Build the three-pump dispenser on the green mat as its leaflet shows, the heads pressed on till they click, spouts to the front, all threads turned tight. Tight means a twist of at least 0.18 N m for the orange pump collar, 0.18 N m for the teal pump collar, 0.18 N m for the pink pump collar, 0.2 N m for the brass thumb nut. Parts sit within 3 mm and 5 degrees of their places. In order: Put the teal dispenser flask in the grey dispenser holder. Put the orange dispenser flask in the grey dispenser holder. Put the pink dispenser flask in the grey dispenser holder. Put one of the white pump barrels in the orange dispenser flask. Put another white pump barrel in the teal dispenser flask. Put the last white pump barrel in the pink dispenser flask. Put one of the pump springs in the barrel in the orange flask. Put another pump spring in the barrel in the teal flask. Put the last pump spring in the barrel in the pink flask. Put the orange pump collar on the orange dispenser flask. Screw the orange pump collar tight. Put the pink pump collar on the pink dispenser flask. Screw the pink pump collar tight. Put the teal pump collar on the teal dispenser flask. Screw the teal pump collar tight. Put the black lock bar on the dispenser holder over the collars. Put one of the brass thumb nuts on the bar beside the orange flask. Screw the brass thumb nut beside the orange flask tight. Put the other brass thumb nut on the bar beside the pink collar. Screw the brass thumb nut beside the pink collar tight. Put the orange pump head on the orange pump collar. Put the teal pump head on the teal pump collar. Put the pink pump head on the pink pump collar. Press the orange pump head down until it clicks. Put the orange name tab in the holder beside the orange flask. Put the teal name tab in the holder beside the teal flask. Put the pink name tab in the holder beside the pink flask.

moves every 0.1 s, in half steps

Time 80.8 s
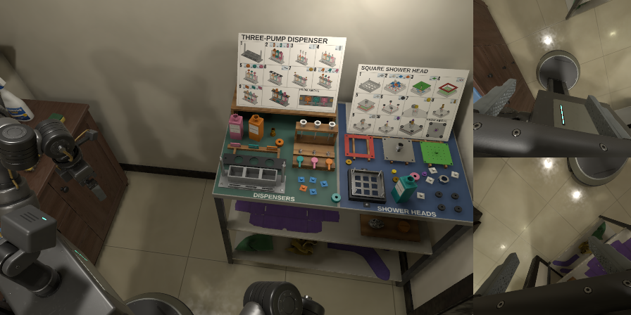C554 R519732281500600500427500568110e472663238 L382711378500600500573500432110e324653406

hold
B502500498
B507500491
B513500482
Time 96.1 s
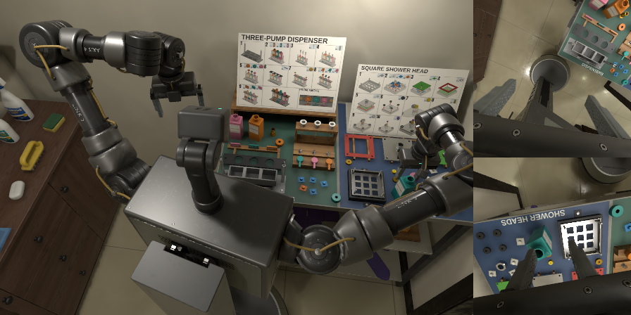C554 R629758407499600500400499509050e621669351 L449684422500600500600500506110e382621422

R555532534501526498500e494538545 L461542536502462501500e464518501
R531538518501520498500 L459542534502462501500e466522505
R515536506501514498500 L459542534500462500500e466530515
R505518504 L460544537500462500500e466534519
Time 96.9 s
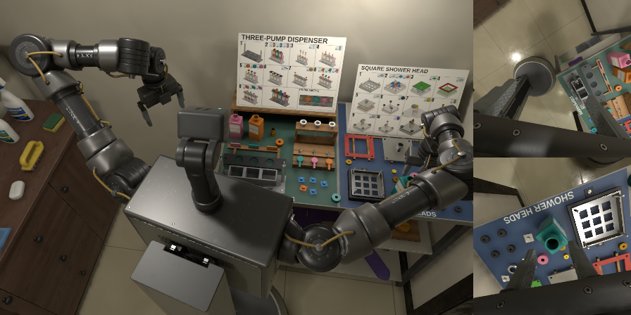C554 R639766414500600501404499528050e620676358 L430705440500600500577500563110e368633426

L457546540502462501500
L456548542500460500500
L453548542500462500500
L453550542502462501500
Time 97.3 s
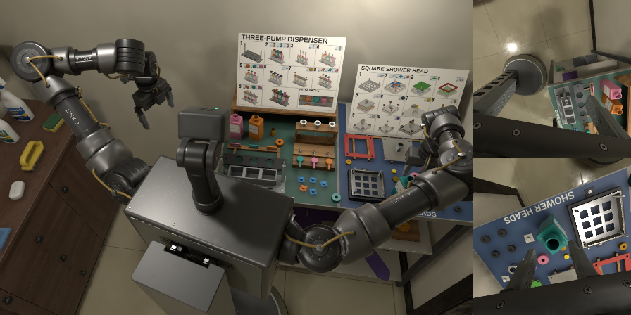C554 R640766414500600501404499528050e620676358 L420715449500600499556501583110e361643430

R498500499 L453550542502462501500
L456546539503464500500
L461542536503466500500e478534503
L468532529500474500500
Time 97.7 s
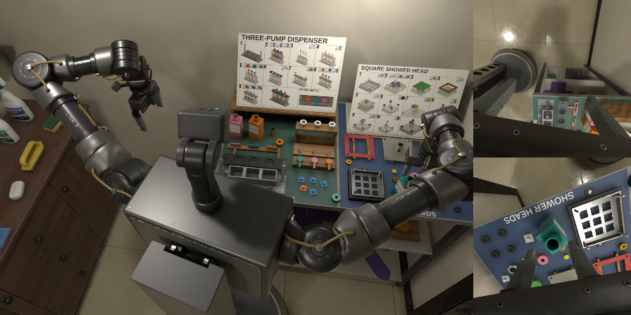C554 R639767414500600501404499528050e620677358 L412724456500600500534500594110e355652432

L478520519500484500500
L491510508
L499502502502498501500
hold
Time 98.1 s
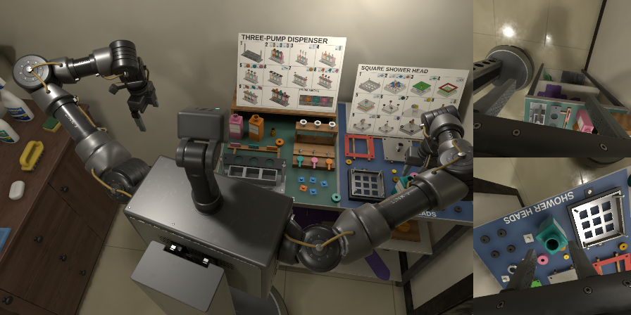C554 R639766414500600501404499528050e620677358 L408728460500600500524500597110e354654432

hold
hold
R499518502
R497534500
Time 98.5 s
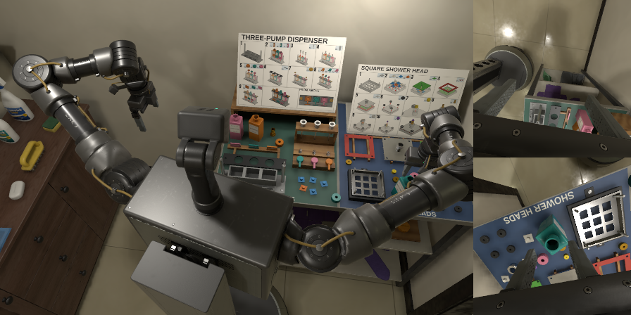C554 R639767414500600501404499528050e621677359 L408728460500600500524500597110e354654432

R498540499e506534502
R500534500e505532504
R501520498
R500506500500500500500
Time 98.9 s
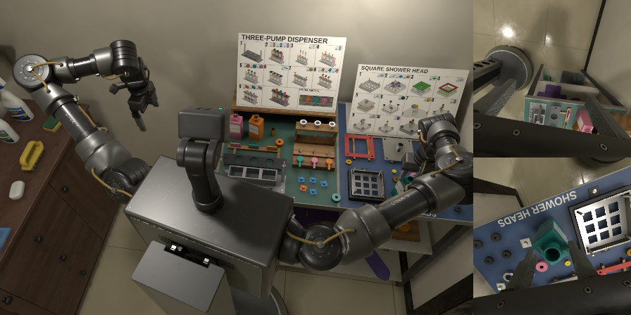C554 R639775414500600501404499528050e621683359 L408728460500600500524500597110e354654432

hold
R498498499500500500473
hold
hold
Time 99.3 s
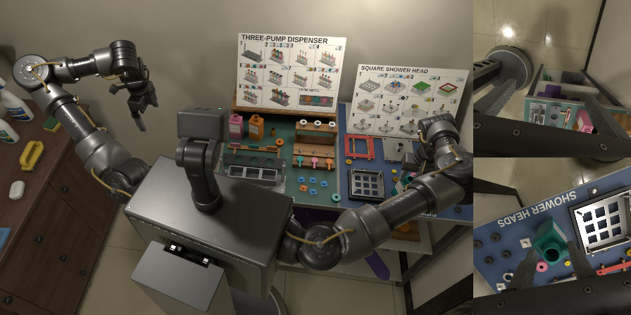C554 R639775414500600501404500528040e621683359 L408728460500600500524500597110e354654432

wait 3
R500500500500500500496
hold
hold
R500478500
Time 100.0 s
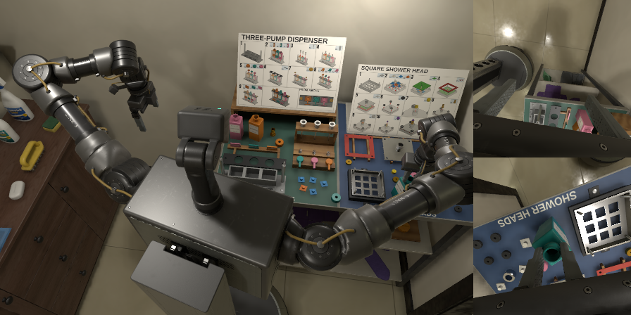C554 R639775414500600500404499528026e621683359 L408728460500600500524500597110e354654432

R500452500
R497422500
R494404498500498500500
R480398503498490499500
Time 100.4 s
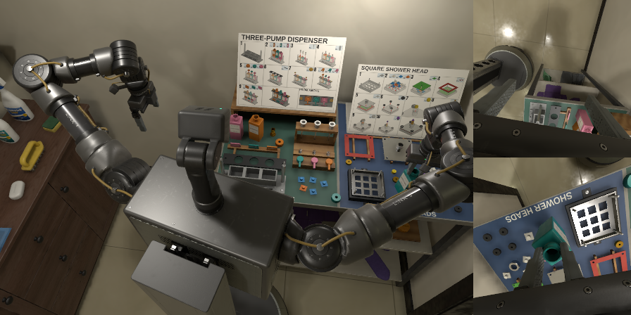C554 R639760414500600501404499527026e621675357 L408728460500600500524500597110e354654432

R462404507498482499500e480432500
R439416512500478500500e477430500
R419426514499476502500e473432500
R406440515499476502500e471440506
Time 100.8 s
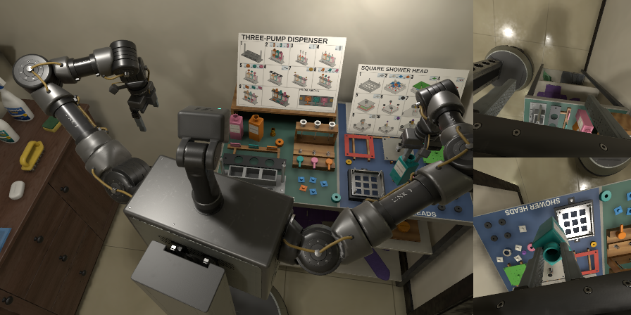C554 R627741416500600501401500512026e616661356 L408728460500600500524500597110e354654432

R400450517500476500500e473450510
R398458519500476500500e475464514
R398464519499476502500e468460519
R394470518499476502500e460456523
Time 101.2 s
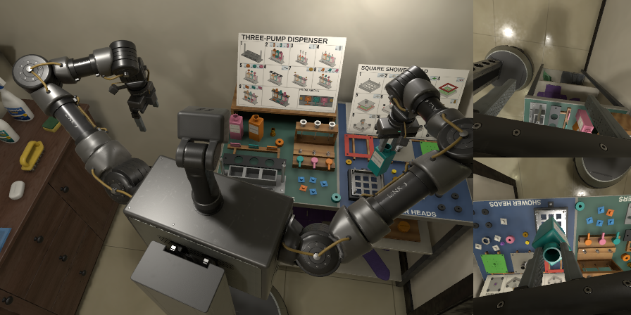C554 R605732420500600500400500494026e610651359 L408728460500600500524500597110e354654432

R393474519500476500500e460462527
R391478518500476500500e463472532
R390480520500478503500e462478537
R393486519500478503500e457480540
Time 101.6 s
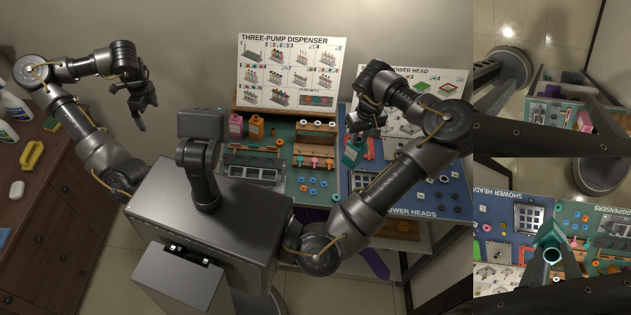C554 R582727424500600500403500477026e601644366 L408728460500600500524500597110e354654432

R393490519499476502500
R393492519500476500500
R390496520502476501500
R388500519502476501500e441490548
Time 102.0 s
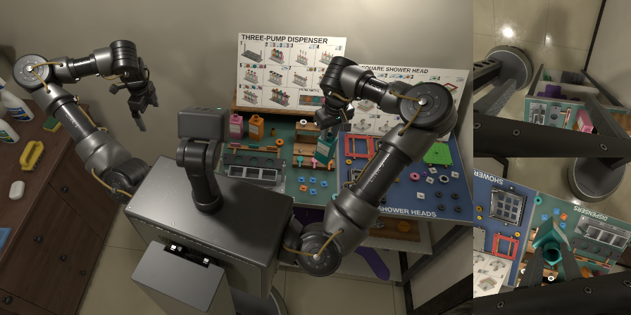C554 R558725428500600500408500460026e590641376 L408728460500600500524500597110e354654432

R390504520499476502500e433490550
R393508519499478502500
R391512518500476500500
R393520519502476501500
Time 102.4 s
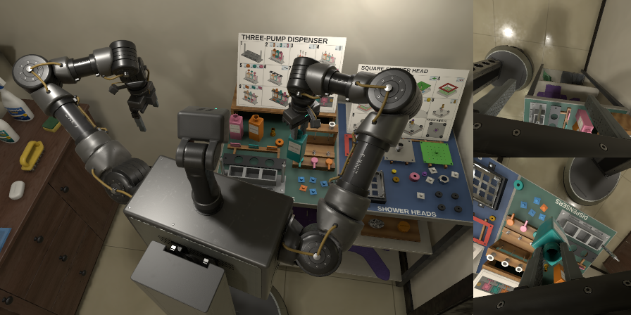C554 R534727433500600500417500444026e575640388 L408728460500600500524500597110e354654432

R394526518502476501500
R400534517500476500500
R402544517500478500500
R411560516502478501500
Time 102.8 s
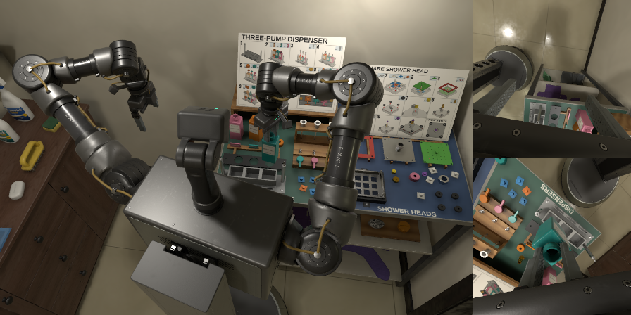C554 R512734437500600500428500430026e558645399 L408728460500600500524500597110e354654432

R422574514502476501500
R444586511500476500500
R466588505500480500500
R484574501502488501500
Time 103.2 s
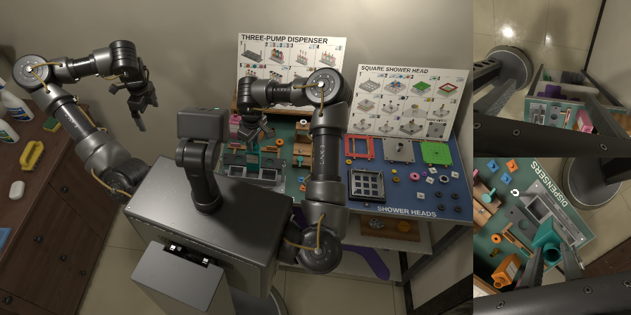C554 R499752439500600500441500419026e547657408 L408728460500600500524500597110e354654432

R497550500502496501500e495528514
R501524498
R501506498
hold
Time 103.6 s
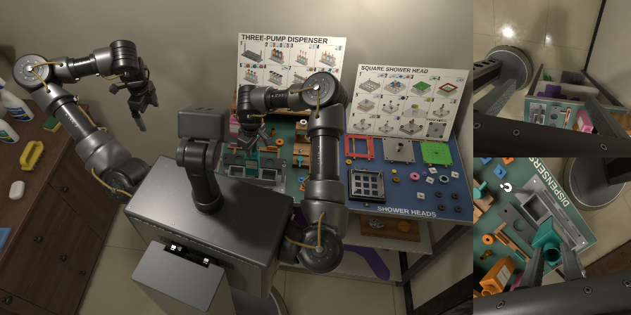C554 R498759439500600500443500418026e546661410 L408728460500600500524500597110e354654432

hold
R500514503500498500500
R500528503
R499534502
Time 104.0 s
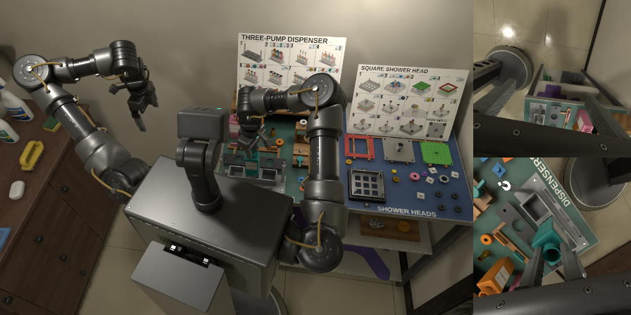C554 R498762440500600500443500418026e546663411 L408728460500600500524500597110e354654432

R499534502
R498534499
R500534497
R501532498
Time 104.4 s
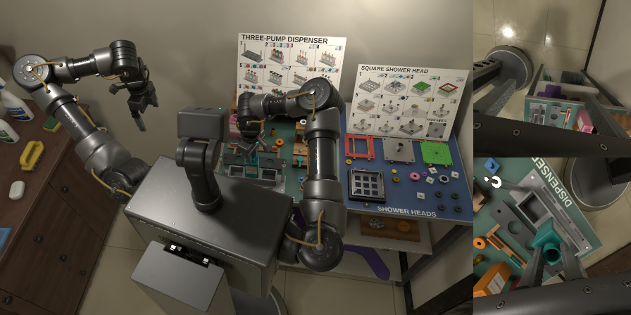C554 R498770440500600500443500418026e545669413 L408728460500600500524500597110e354654432

R502526501
R500514500
R500504500
hold
hold
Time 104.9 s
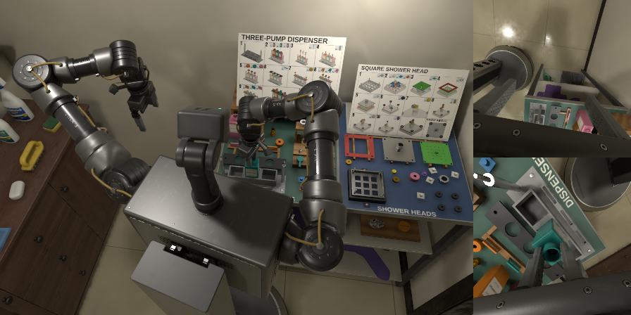C554 R498773440500600500443500418026e545672414 L408728460500600500524500597110e354654432

R501500498500500500516
hold
hold
R500500500
